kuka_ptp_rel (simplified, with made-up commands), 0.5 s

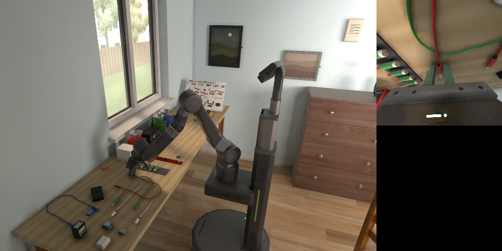R joints -43 42 88 -32 38 76, 567 296 15, 41 -7 -91, 16 99 0, 20. Torso joints 335. Base. Camera -185 1348 870, 32 -86 -40, -93 -36 1

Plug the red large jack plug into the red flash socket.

PTP_REL {A1 -0.29, A2 -1.74, A3 -0.40, A4 1.40, A5 1.90, A6 -1.75}
GRIP(0.0)
